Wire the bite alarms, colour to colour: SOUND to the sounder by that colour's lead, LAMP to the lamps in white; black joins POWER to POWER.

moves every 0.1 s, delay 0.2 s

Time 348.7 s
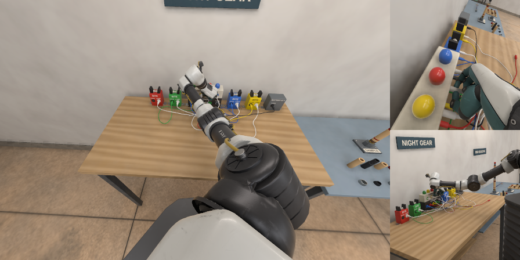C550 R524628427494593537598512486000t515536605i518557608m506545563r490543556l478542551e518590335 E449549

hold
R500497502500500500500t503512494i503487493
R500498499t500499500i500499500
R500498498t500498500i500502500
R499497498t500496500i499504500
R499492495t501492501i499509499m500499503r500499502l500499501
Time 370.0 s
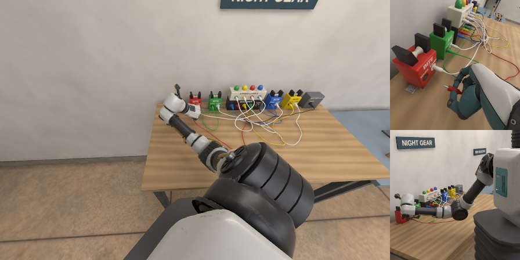C550 R499642401494592539600503509001t520535606i520556608m506545563r490543556l478542551e520614312 E449549

R501500502500500500500t501511494i499490494
Rt502507496i495494496
Rt503506497i496495497
Ri499495498
Rt501506497i501496498
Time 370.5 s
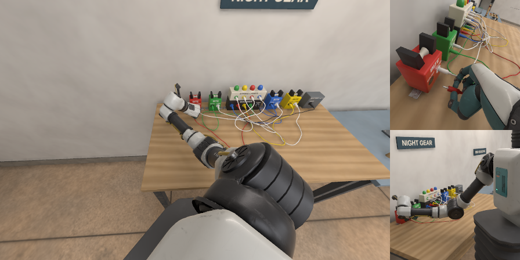C550 R499644405496592539600502506001t519534606i519555608m506545563r490543556l478542551e514611315 E449549

hold
R501498498
hold
hold
hold
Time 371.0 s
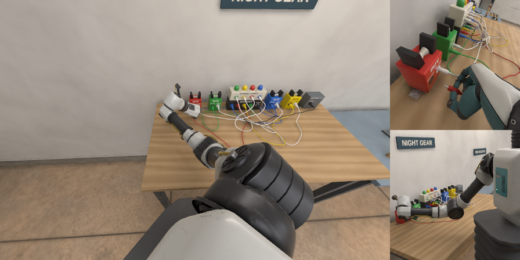C550 R499644405496592539600502506001t520534606i519556608m506545563r490543556l478542551e514611315 E449549

R500498504496500500500
R500497509493499499500
R499496515492499499500
R499498516494499500500
R499498514
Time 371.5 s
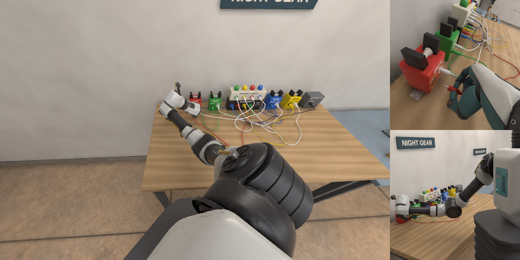C550 R499644407496594533600502506001t520534606i519556608m506545563r490543556l478542551e512609317 E449549

R500498509499500500500
R500497506
R500496505
R501497503t499506497i501494497
Rt499507497i501493496
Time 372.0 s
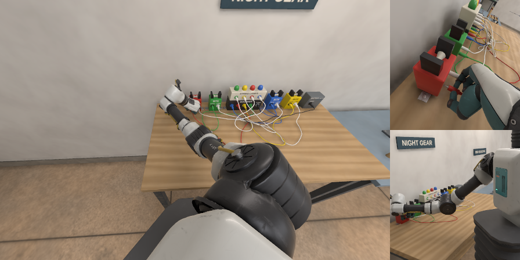C550 R499644413496596529600502506001t520534606i519556608m506545563r490543556l478542551e507603322 E449549

Rt500508496i502492495
Rt501510495i502491495
Rt501511495i502490495
Rt500512494i501489493
R500499501501499500500t501518490i502483489m500500501
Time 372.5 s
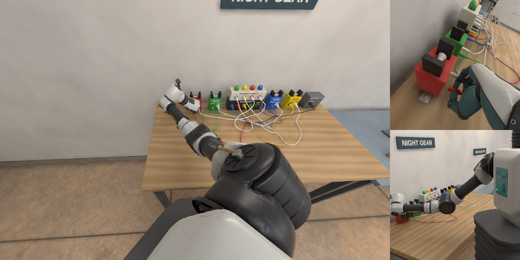C550 R499644414497596529600501506001t519535606i519556608m506545563r490543556l478542551e506602323 E449549

R500499502503498500500t502523485i501478482
R499498503503499500500i500478481
R499499504501502501500t504523485
R498499506500504501500m500500499
R498498507499505501500i505479483
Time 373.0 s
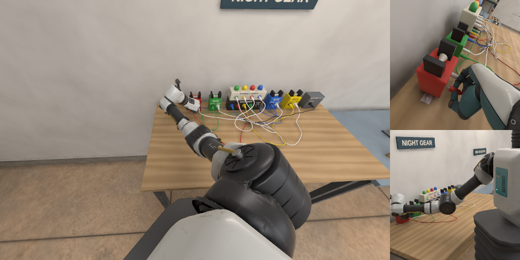C550 R499644414497595531600500507000t517535606i519555609m506545563r490543556l478542551e506602323 E449549

R498498508499505500500
R498498509
R499498508
R499498507
hold
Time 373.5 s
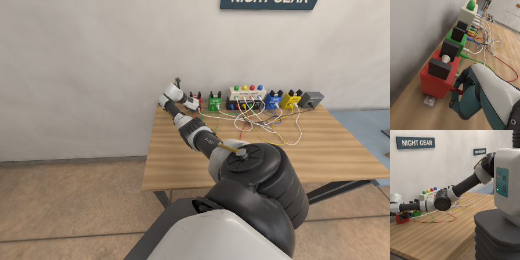C550 R498644417499595530600501500000t516536606i519556608m506545563r490543556l478542551e500595327 E449549

hold
R500498502t504517490i504482488
R500498499500500500500t501506497i501493497
R500498498t500499500i500501500
R499497498t500497501i500503500
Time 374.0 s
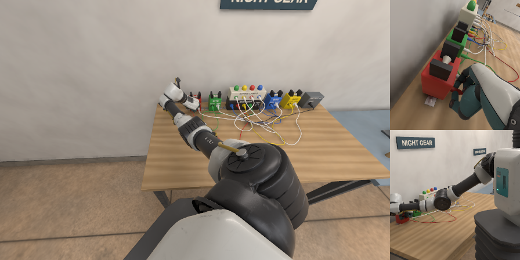C550 R498644418499595530600501500000t516536606i519556609m506545562r490543556l478542551e500595327 E449549

R498492496t500495501i499505500
R496485491501500500500t501490502i499510499m500499505r500498503l500498504
R491476479502498498500t501496500i499509498m500499506r500499503l500499503
R485471468504496497500i500504499m500500506r500498506l501498506
R476465462509492496500t501502499m500500506r500499504
